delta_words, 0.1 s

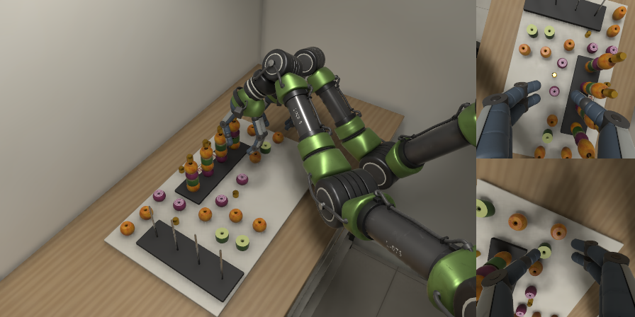R 120 800 946, 0 100 0, 100 0 -9, 47, tips 0 -32 145, 12 32 147, -12 32 147. L 7 720 763, -15 94 -31, -90 0 43, 46, tips 0 32 145, 12 -31 146, -12 -31 146. Base. Camera 900, 0 71 70, 100 0 0

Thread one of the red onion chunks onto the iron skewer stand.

R right 3 down 8 away 3 tipaway 0 close 1i500500500m500500500 L down 11 away 2 cw 1 open 1t500500500i500500500m500500500 B500500500
